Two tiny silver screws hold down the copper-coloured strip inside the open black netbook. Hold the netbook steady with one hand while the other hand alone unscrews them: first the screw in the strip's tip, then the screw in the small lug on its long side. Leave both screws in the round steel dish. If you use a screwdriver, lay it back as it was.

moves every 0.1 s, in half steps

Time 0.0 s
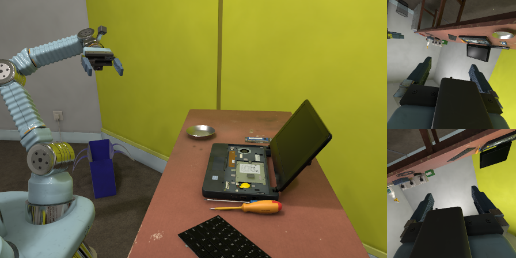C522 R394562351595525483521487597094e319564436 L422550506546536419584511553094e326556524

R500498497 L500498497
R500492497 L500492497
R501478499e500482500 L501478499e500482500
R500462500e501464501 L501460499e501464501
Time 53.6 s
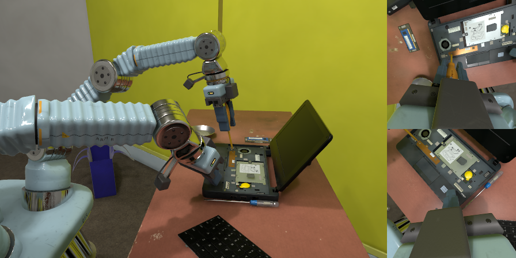C522 R509596409541578546575499434000e410544354 L519581454522597495457505410025e434548478

L503506500470370506500
L501506499470372506500
L501506499470370506500
L503506500470370506500
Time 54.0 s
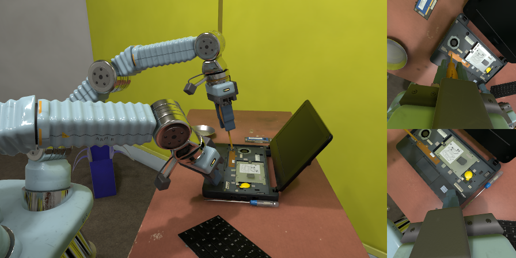C522 R509596409541578546575499434000e410544354 L519581454522597495541486410025e433547476

L503506500470370506500
L503506500470370506500
L503506500470370506500
L503506500470370506500
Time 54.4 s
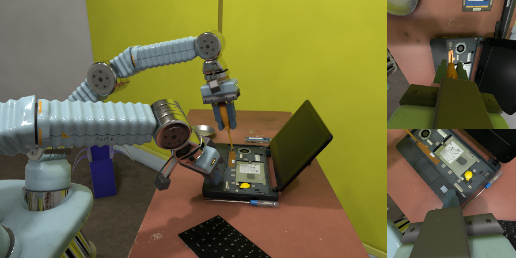C522 R509596409541578546575499434000e410544354 L520581454522597495595478478025e433547474

L501506499470372506500
L501506499470372506500
L501506499471372507500
L501506499471378507500
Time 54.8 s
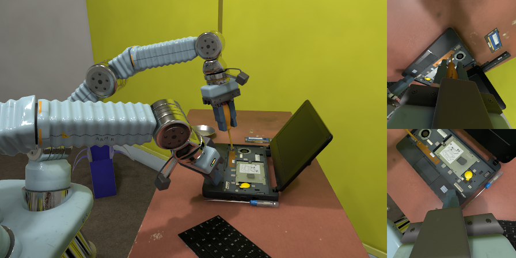C522 R509596409541579546575499434000e410544354 L520581454522598495578486561025e432547472

L501506499481418503500
L501504499
L500498500497492500500
L499492501500506500500
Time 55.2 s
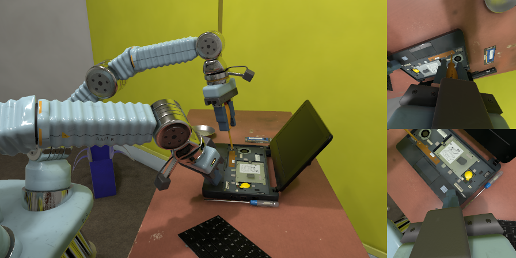C522 R509596409541579546575500434000e410544354 L520580453522598495560490580025e432547471

L499488501509548498500
L496486501520594495500
L496486501526620493500
L496488501529626493500
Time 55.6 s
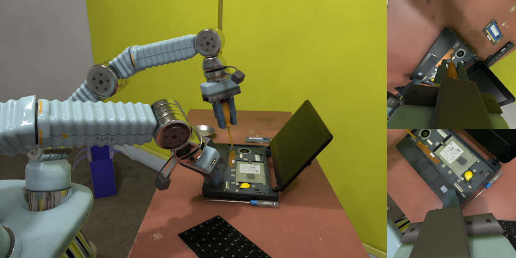C522 R509596409541579546575500434000e410543354 L519578453522597495594480528025e432548473

L497490503529628493500
L497494503529628493500
L499494501529628493500
L499496501529626493500
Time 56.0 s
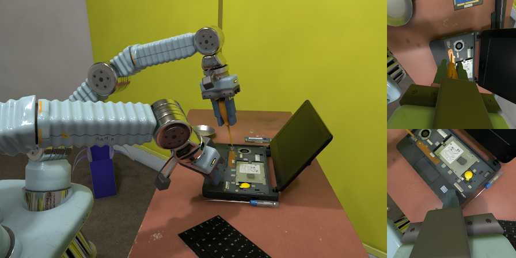C522 R509596409541579546575500434000e410543354 L519577454522597495579479443025e433547475

L497498500530626494500
L497498500530628494500
L499498501529628493500
L499496501527628494500
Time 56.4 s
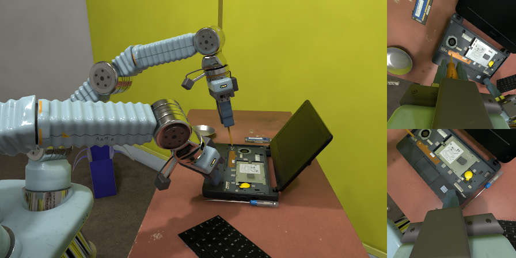C522 R509596409541579546575500434000e410543354 L519578454522597495506493400025e434548476

L499496501529628493500
L499498501529628493500
L497498500529628493500
L497496500529628493500
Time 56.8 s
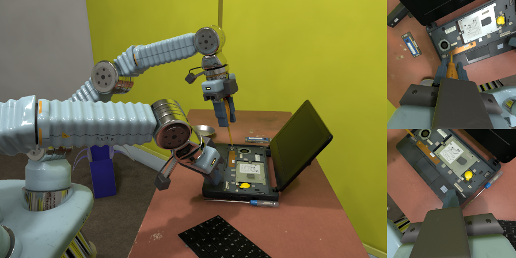C522 R509596409541579546575500434000e410543354 L519577454522597494428512432025e434548478

L499498501529628493500
L499498501529628493500
L499498501529626493500
L499498501529626493500
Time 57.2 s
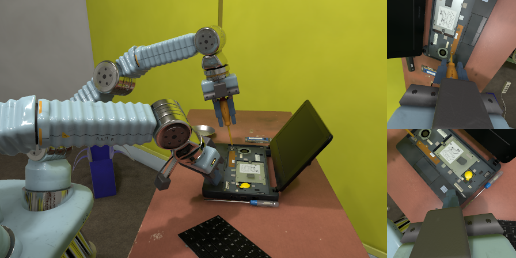C522 R509596409541579546575500434000e410543354 L519577454522598494404522514025e435549479

L499498501529628493500
L497498500529628493500
L499500501529628493500
L500500500529628493500
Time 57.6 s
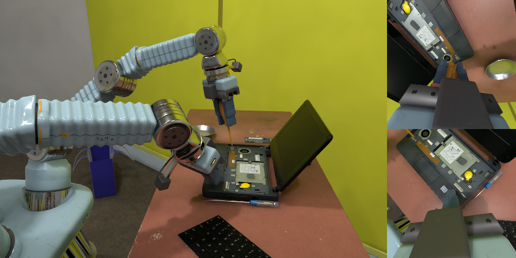C522 R509596409541579546575500434000e410543354 L519578454521598495452515586025e436550480

L500502500529628493500
L499502499526618493500
L499500501517578495500
L499498501507534499500
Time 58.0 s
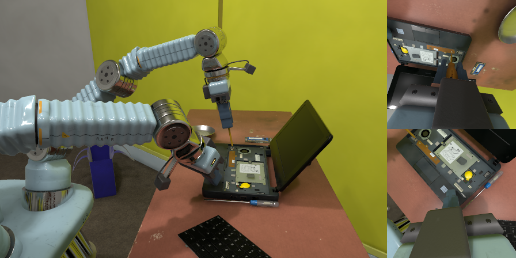C522 R509596409541579546575500434000e410543354 L520578454522597495516501599025e436550481

hold
L497498500500500500500
hold
hold
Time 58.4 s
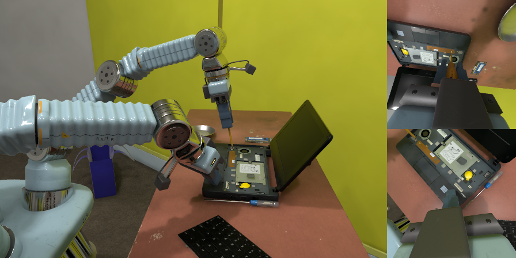C522 R509596409541579546575500434000e410543354 L519578454521598495517501599025e436550481

hold
L499500501
L499502501
L499504501
L499504501
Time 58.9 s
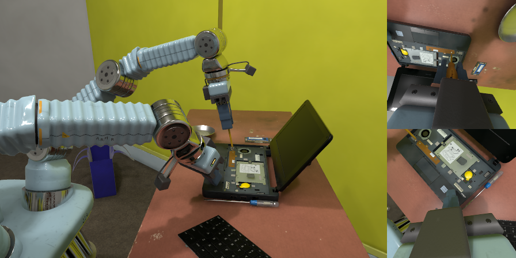C522 R509596409541579546575500434000e410543354 L520579454521598495517501599025e436550482

hold
hold
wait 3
L496496501
hold
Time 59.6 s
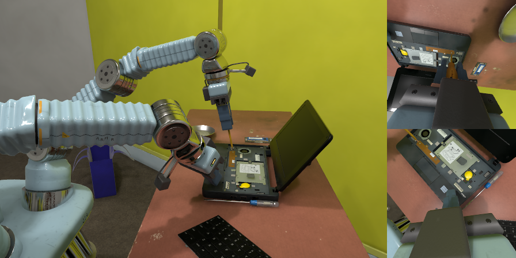C522 R509596409541579546575500434000e410543354 L519580454521598495517501599025e436550482

hold
hold
L500500500
hold
L500502500
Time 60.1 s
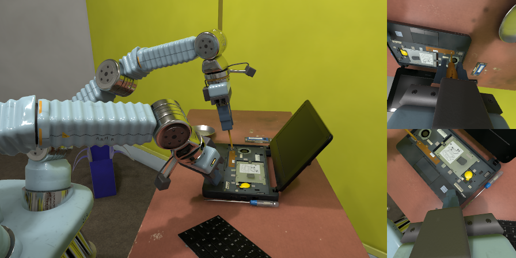C522 R509596409541579546575500434000e410543354 L520580454521598495517501599025e436550482

L500502500
L500502500
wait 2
L500502500
L500504500497492500500
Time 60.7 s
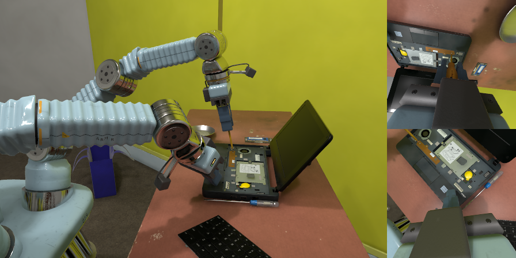C522 R509596409541579546575499434000e410543354 L520581454521598495517501599025e436550482

L500504500489452502500
L501506501479408503500
L501506499473378506500
L501506499471372507500
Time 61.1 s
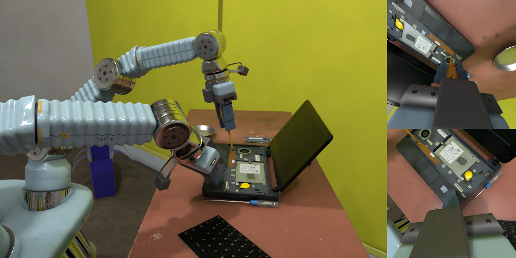C522 R509596409542578546575499434000e410543354 L520580454522597494457515589025e435549482

L501506499471370507500
L501506499471370507500
L501506499471370507500
L501506499471372507500
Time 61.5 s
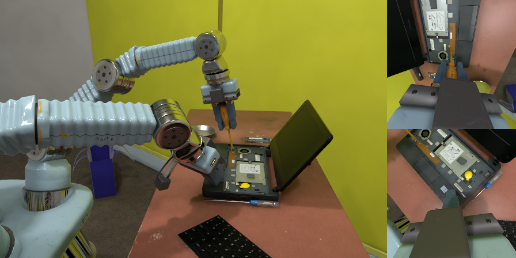C522 R509596409541578546575499434000e410544354 L520580454522597495405522520025e435549480

L501506499471370507500
L501506499471370507500
L501506499471372507500
L503506500470372506500
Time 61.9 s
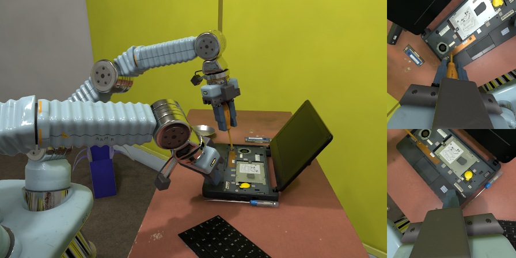C522 R509596409541578546575499434000e410544354 L520580454522597495424513436025e434548479

L503506500470372506500
L501506499471370507500
L501506499471368507500
L501506499471370507500
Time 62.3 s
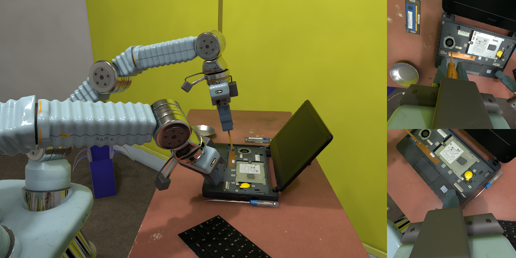C522 R509596409541578546575499434000e410544354 L520580454522597495501495400025e433548477

L503506500471370507500
L503506500471372507500
L501506499471370507500
L500506500472370504500
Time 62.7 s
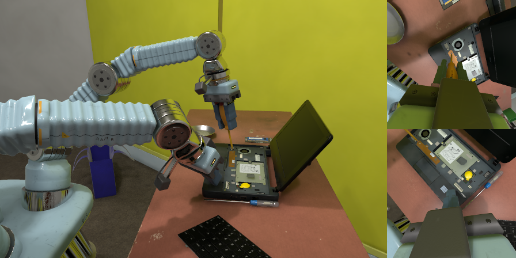C522 R509596409541578546575499434000e410544354 L520580454521598495576480439025e433548475

L500506500473370506500
L503506500471370507500
L503506500471372507500
L501506499471372507500
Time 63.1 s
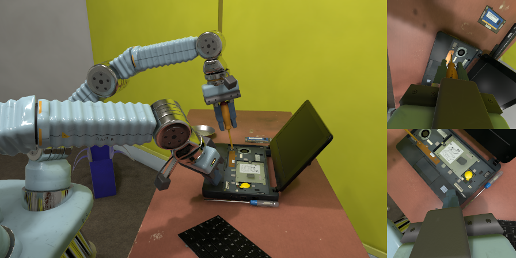C522 R509596409541578546575499434000e410544354 L520580454521598495595480522025e433548473

L501506499473370506500
L500506500473376506500
L500506500481418503500
L501506501491464502500
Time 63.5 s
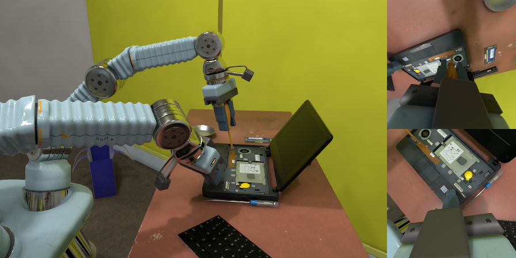C522 R509596409541578546575499434000e410544354 L519580454522597495560491580025e432547471

L500498500499492501500
L499492501501506499500
L497488500510546496500
L496486501520592495500
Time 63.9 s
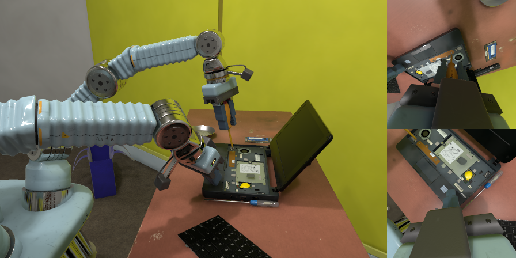C522 R509596409541579546575500434000e410543354 L520580454522597495567489573025e432547471

L496488501527620494500
L496490501529628493500
L496490501529628493500
L497492503529628493500
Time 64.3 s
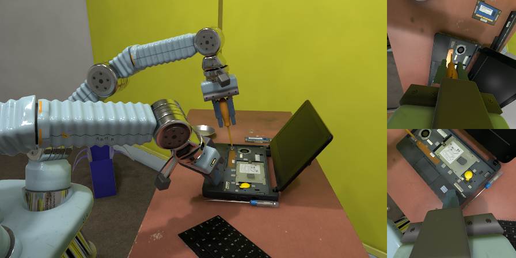C522 R509596409541579546575500434000e410543354 L519578454522597495596478485025e432547473

L499494501529626493500
L497496500529628493500
L497498500529628493500
L499496501527628494500
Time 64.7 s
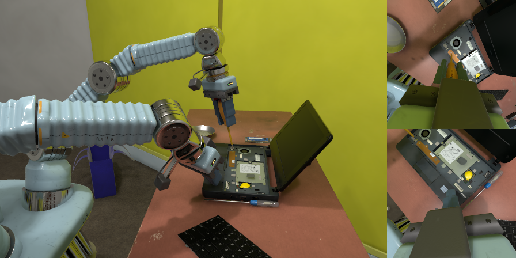C522 R509596409541579546575500434000e410543354 L519578454522597495548484414025e433547475

L499496501530626494500
L499498501530628494500
L497498500529628493500
L499498501529628493500
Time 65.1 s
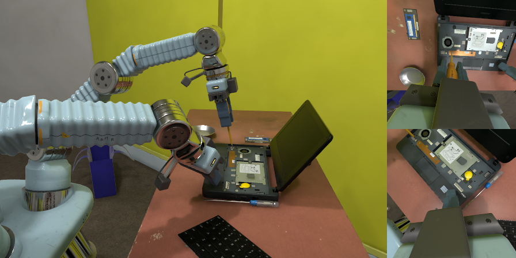C522 R509596409541579546575500434000e410543354 L519577454522597495464503407025e434548476

L499498501529626493500
L497496500529628493500
L497496500529628493500
L499496501529628493500
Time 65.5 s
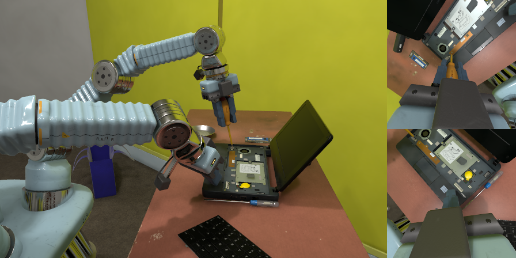C522 R509596409541579546575500434000e410543354 L519577454522597495407519470025e434548478

L499498501529628493500
L499498501529626493500
L497498500529628493500
L497498500529628493500
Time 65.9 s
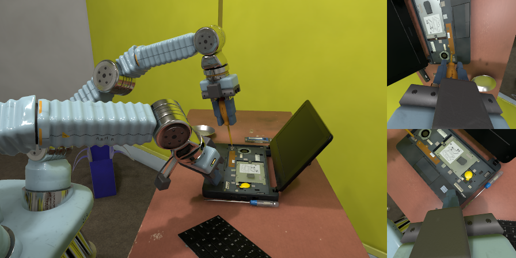C522 R509596409541579546575500434000e410543354 L519577454522597495419521555025e435549479

L499500501529628493500
L500502503529628493500
L500502500529628493500
L500502500526620493500
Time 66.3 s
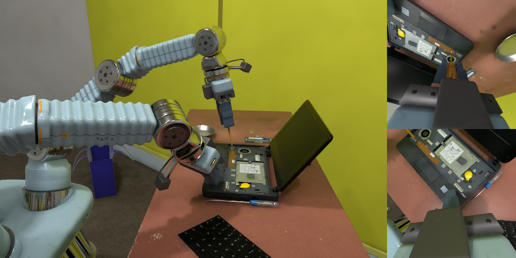C522 R509596409541579546575500434000e410543354 L519578454522598495492507599025e436550481

L499500501517580495500
hold
hold
L499496499500500500500
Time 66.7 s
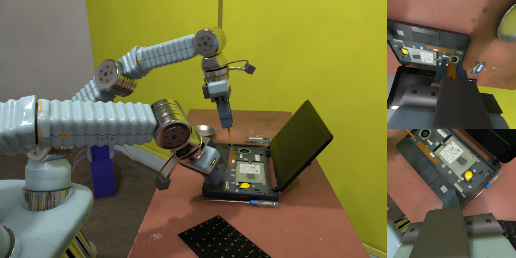C522 R509596409541579546575500434000e410543354 L519578454522597495516502599025e436550482

hold
hold
hold
L497500503
L497504503
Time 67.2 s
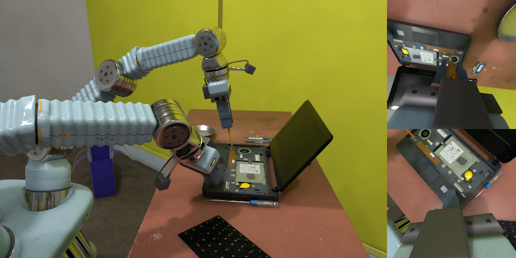C522 R509596409541579546575500434000e410543354 L519579454522598495516502599025e436550481

L499504501
L500504500
hold
L499500501
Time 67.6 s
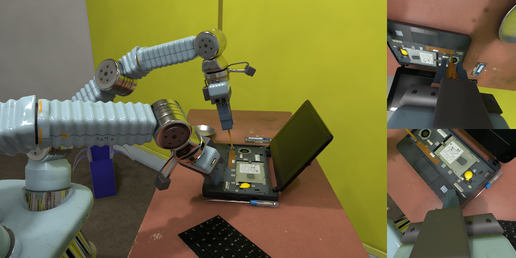C522 R509596409541579546575500434000e410543354 L519580454522598495516502599025e436550482

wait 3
L499498501
L499502501
L499504501
hold
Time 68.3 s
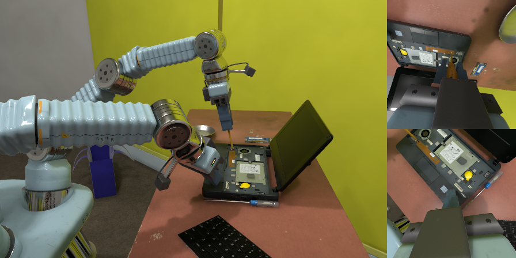C522 R509596409541579546575500434000e410543354 L519580454522597494516502599025e435549483

hold
L500502500
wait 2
L499498501
L499496501
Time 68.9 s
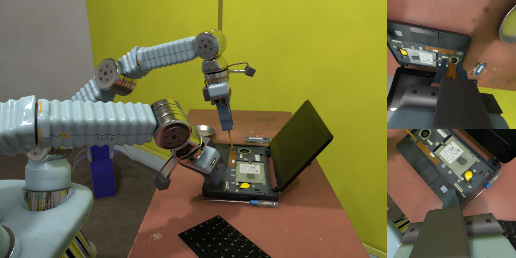C522 R509596409541579546575499434000e410543354 L520580454522597495516502599025e436549483

L497494500
hold
hold
L499496501
hold
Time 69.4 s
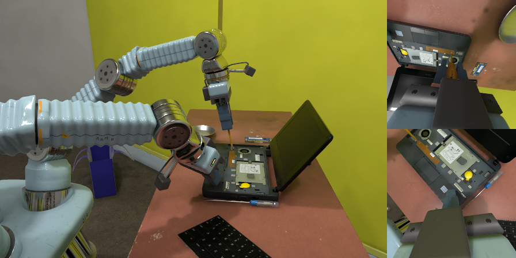C522 R509596409541579546575500434000e410543354 L519580454522597495516502599025e436550482

hold
L500498500
L500500500
L500502500
L499502501
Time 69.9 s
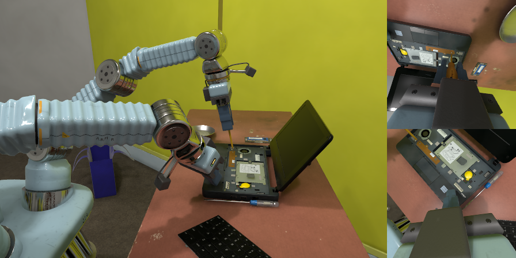C522 R509596409541579546575500434000e410543354 L520580454522597495516502599025e436550482

L499502501
hold
hold
hold
L500504500
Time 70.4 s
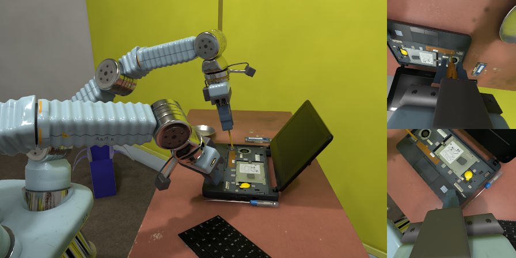C522 R509596409541579546575499434000e410543354 L520580454522597494516502599025e436549482

L500506500499492501500
L500508500490452504500
L500508500480406505500
L500508500474378507500
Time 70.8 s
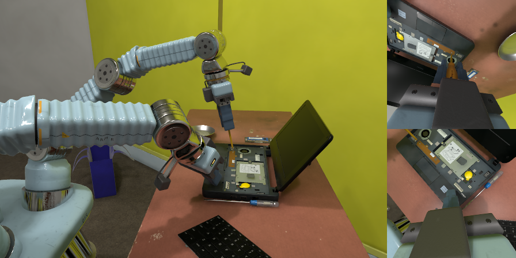C522 R509596409542578546575499434000e410543354 L520580454522597494476511596025e435549482

L500508500473372509500
L500508500470372509500
L500508500471370507500
L500508500473370509500
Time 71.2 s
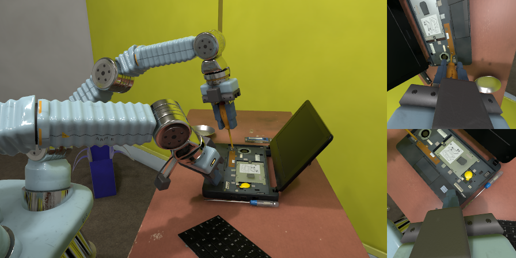C522 R509596409542578546575499434000e410544354 L520580454523597494411523540025e434548481

L501508499471372510500
L500508500470372509500
L500508500470370509500
L500508500471370510500
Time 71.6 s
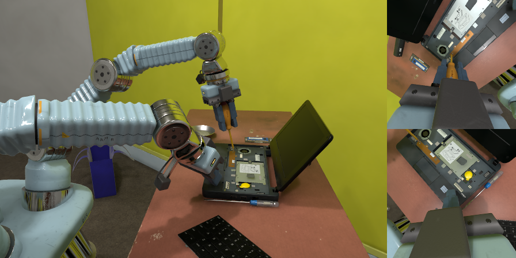C522 R509596409541579546575500434000e410544354 L520581454523597494413518454025e433547479

L499506499471372510500
L497502500471370510500
L496504498470370509500
L497504500470370509500
